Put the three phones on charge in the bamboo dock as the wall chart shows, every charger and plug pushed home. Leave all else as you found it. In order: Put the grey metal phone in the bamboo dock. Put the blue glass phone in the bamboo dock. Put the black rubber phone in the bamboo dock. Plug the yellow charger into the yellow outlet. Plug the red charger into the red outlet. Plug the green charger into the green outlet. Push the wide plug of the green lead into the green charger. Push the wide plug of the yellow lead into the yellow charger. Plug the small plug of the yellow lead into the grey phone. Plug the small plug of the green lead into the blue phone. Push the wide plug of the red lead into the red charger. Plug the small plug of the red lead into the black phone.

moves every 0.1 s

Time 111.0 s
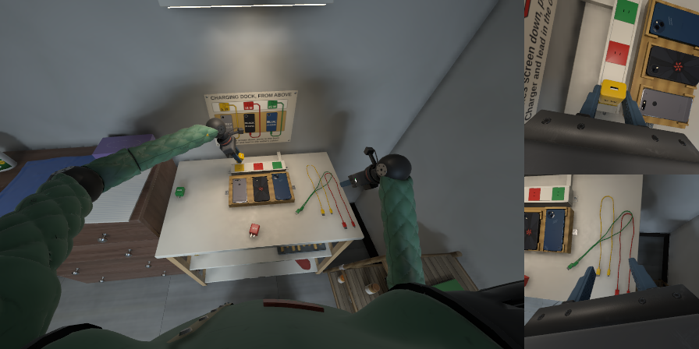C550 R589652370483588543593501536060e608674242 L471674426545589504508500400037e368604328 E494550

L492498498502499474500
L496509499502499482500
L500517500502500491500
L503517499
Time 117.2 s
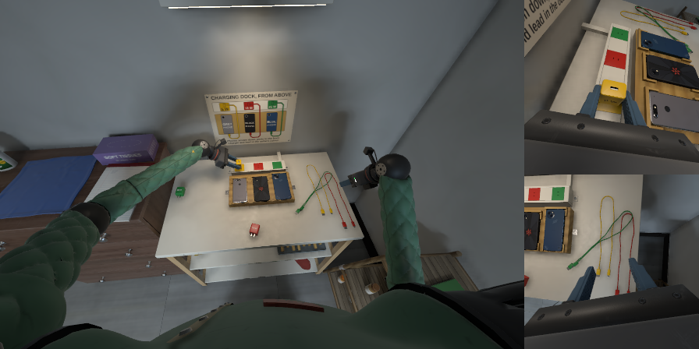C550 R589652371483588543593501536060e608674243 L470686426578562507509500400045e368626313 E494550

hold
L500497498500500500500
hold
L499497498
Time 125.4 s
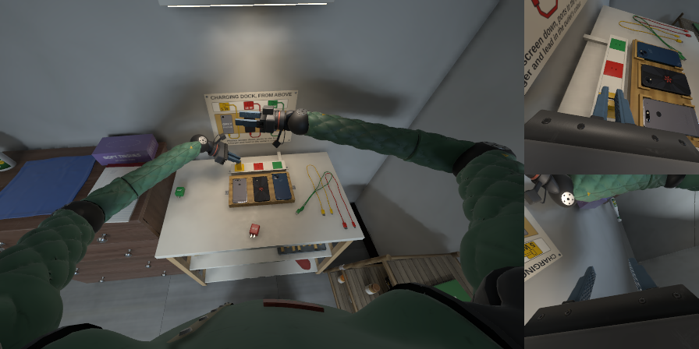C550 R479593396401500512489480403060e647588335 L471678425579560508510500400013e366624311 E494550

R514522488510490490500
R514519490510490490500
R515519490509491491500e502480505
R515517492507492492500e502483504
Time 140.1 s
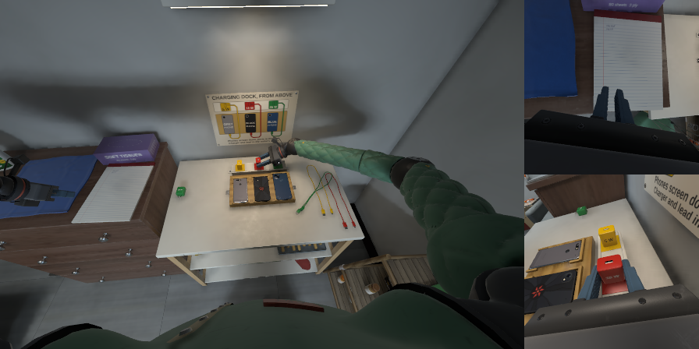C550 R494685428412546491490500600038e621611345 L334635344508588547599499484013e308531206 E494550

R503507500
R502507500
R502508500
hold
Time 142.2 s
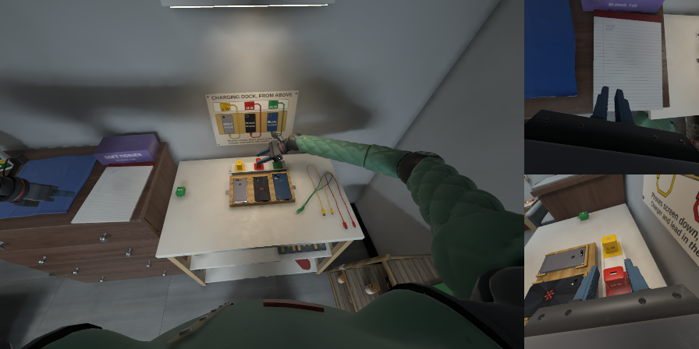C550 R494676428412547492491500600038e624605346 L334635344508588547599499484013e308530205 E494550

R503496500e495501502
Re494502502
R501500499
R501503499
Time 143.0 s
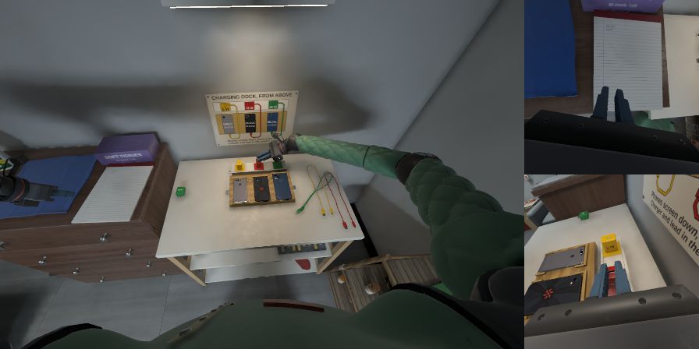C550 R495678429412547491490500600013e623607346 L334635344508588547599499484013e308530206 E494550

R502514498
R501514498
hold
hold
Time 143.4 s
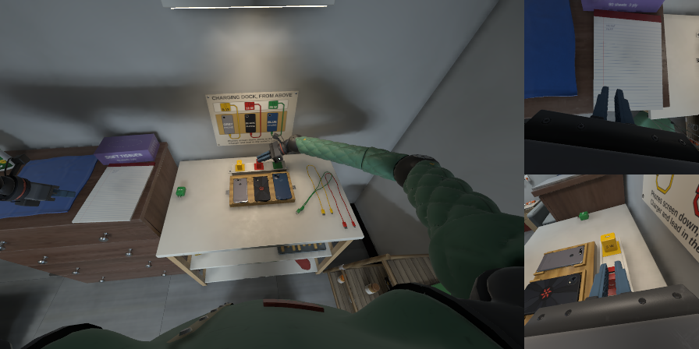C550 R495679430411545491490500600013e622609346 L334635345508588547599499484013e308531207 E494550

hold
R501502498500500499500
R500496499500500500500
R500494499
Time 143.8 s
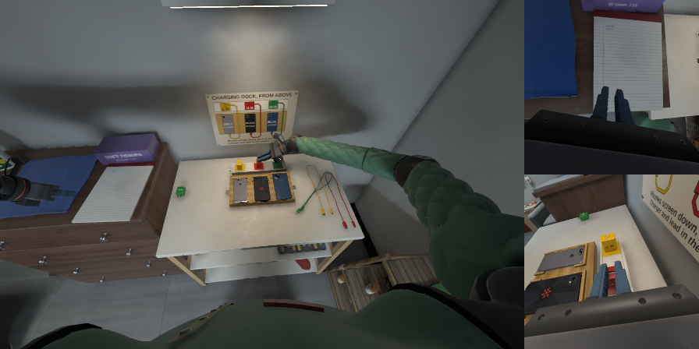C550 R495679429411545491490500600013e623609345 L334635344508588547599499484013e308531206 E494550

hold
hold
hold
R501498499
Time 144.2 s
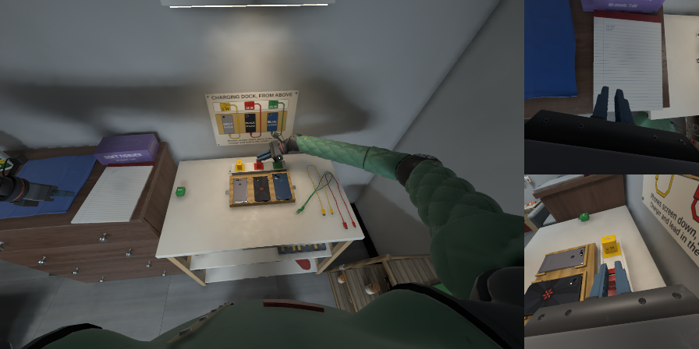C550 R495677428411545491490500600013e623608345 L334635344508588547599499484013e308530205 E494550

hold
R501500500
R501500500
hold
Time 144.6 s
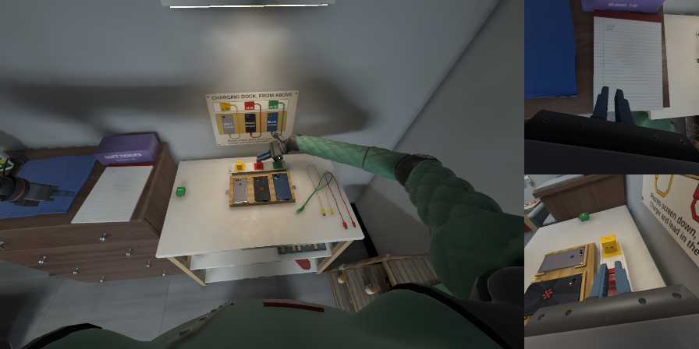C550 R495678429411545491490500600013e623608345 L334635344508588547599499484013e308530205 E494550

hold
hold
R508493499
R512487498501501497500
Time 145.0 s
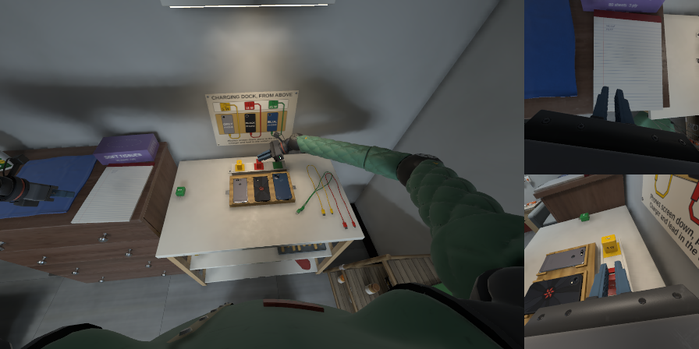C550 R496677429411545491490500600013e624608345 L334635344508588547599499484013e308530205 E494550

R504484493501502488500
R490485485501503480504e500457521
R483485482501504475500e491456525
R481487480501505473517e483462525
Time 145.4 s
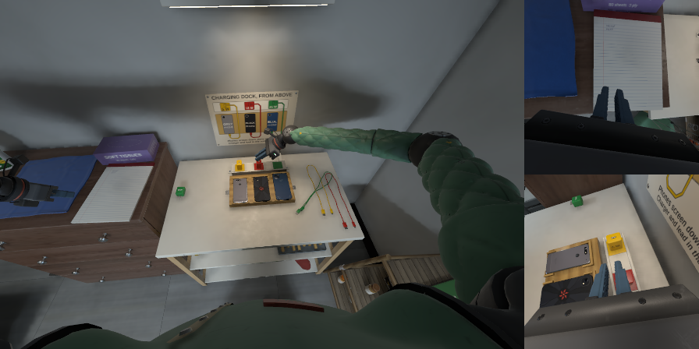C550 R492671423429570497496500600013e627591351 L334635344508588547599499484013e308530205 E494550

R479487479501505471500e473468526
R478489477500505469532e460469530
R477491478499507470500
R475492479499509471506
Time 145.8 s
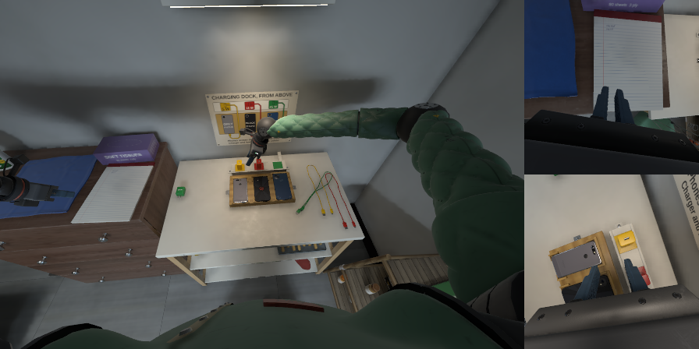C550 R482667414464593501505501600050e614576362 L334635344508588547599499484013e308530205 E494550

R470495479498513474500
R463498480497518479500
R459502482496523484500
R454504483495527487500
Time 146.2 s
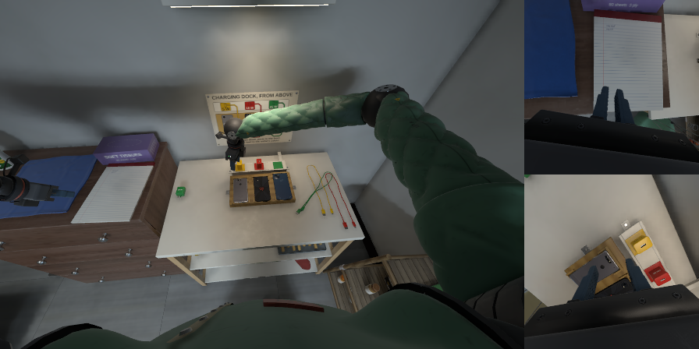C550 R466667406492600502534501594050e589568372 L335635344508588547599499484013e309530205 E494550

R454506484495529489500
R455506485495529490505e430510504
R455505485494529491500
R453505484492529492512
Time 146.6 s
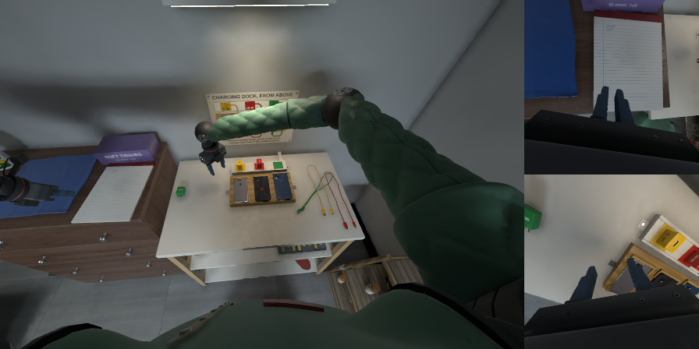C550 R446670400506600493570501571064e562571374 L335635344508588547599499484013e309530205 E494550

R454506484491529493500
R454507485491528493507
R454509485491527495500
R451510484491528496500
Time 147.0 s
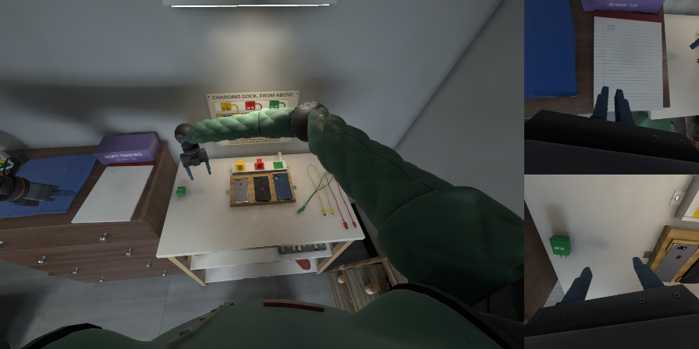C550 R428674395509597478591501541073e539580370 L335635344508588547599499484013e309530205 E494550

R448514482491526497500
R449516484492522498500
R458518487495516499500
R468518491498509500500
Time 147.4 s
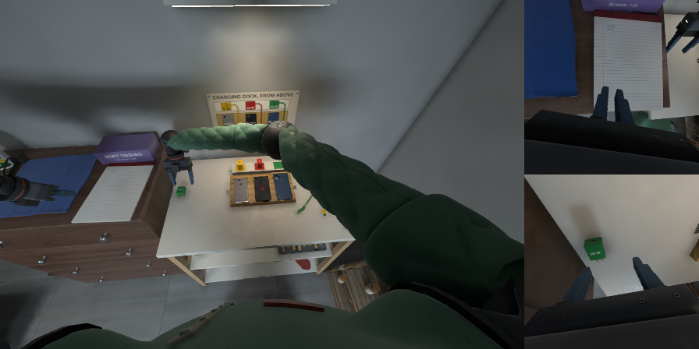C550 R406682388503593463600499507073e517590361 L336635344508588547599499484013e310530205 E494550

R481515496
R490509498
R496504499
hold
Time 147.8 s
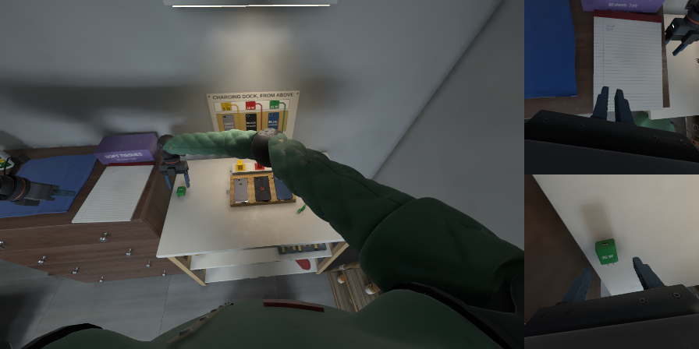C550 R401686388502593463600500506073e509593357 L336635344508588547599499484013e310530205 E494550

R502499499500500500500
hold
hold
hold
hold
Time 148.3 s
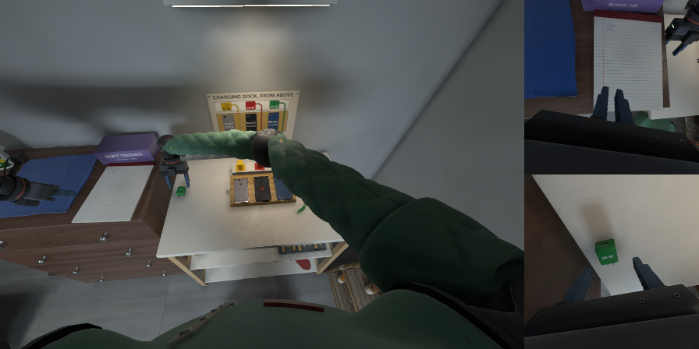C550 R401686388503593463600500506073e509593356 L336635344508588547599499484013e310530205 E494550

hold
R502497499
hold
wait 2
R502505498500502501500
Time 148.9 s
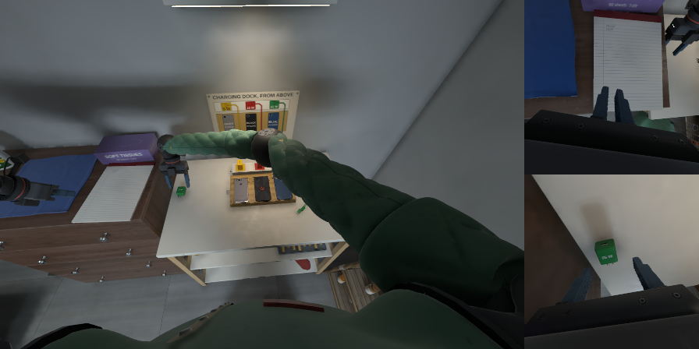C550 R401686388502593463600500506073e509593357 L336635344508588547599499484013e310530205 E494550

R502512497500503501500
R502514498
R501512499500501500500
R501511498
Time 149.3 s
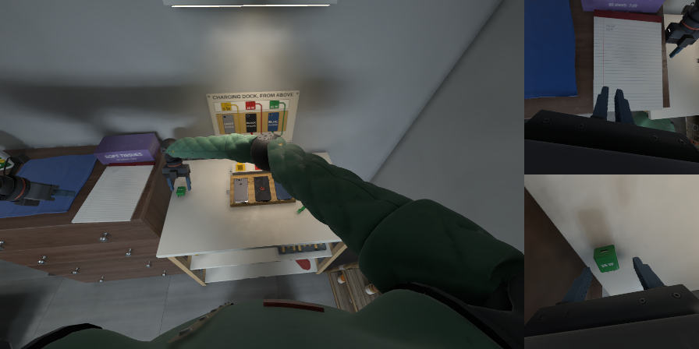C550 R401692388501593462600500503073e508596355 L336635344508588547599499484013e310530205 E494550

R501510498
R501508498
R501506499
R502504499
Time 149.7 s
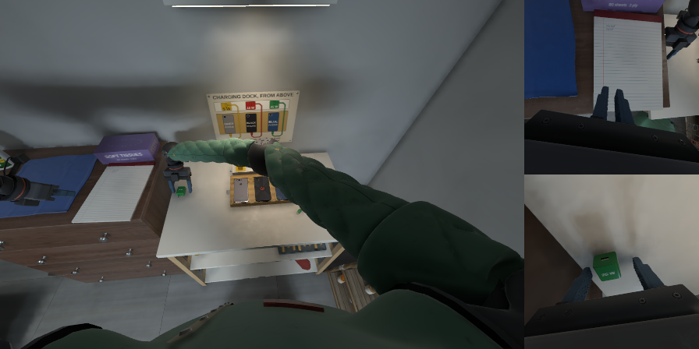C550 R401696388501593462600500503073e506599353 L336635344508588547599499484013e310530205 E494550

hold
R502499499
R501499499500500500460
R501499498500500500460
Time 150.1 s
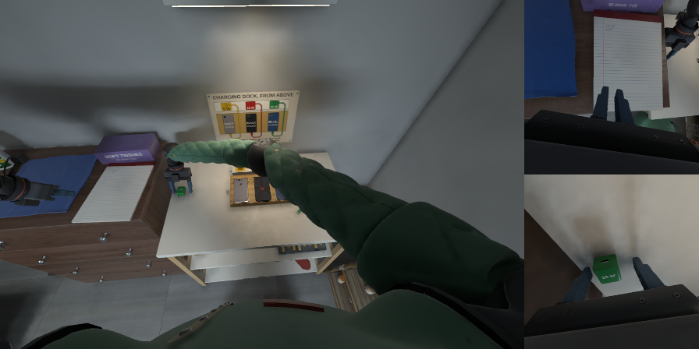C550 R401697388501593462600500503073e506599352 L336635344508588547599499484013e310530205 E494550

R502498498500500500460
R502497499500500500460
R502498499500500500462
hold
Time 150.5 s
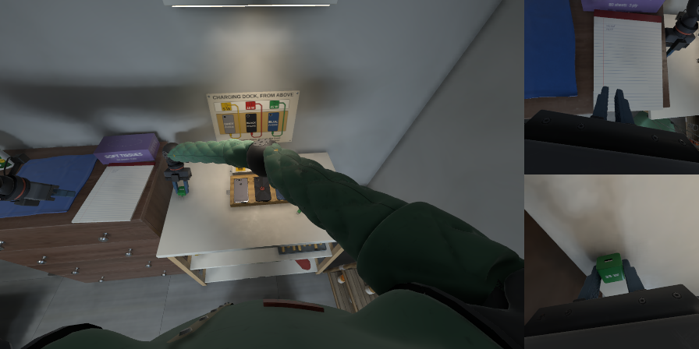C550 R401697388501593462600500503038e506599352 L336635344508588547599499484013e310530205 E494550

hold
hold
R505493499
R511487500501500500500
R521478503503497501500
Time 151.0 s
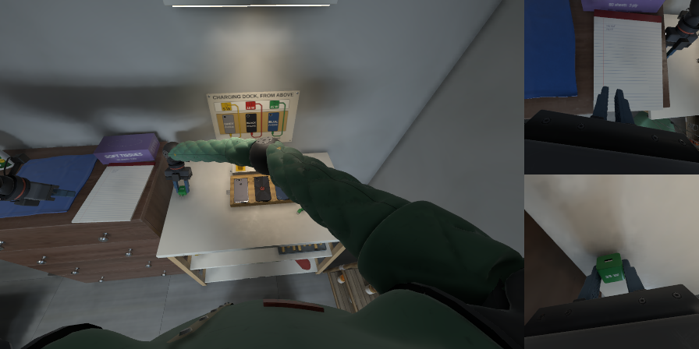C550 R403695388501593463600500503038e510598355 L336635344509588547599499484013e310530205 E494550

R530471505506493502500
R539469510511487503500
R546469514515481503500
R549471516518477504500
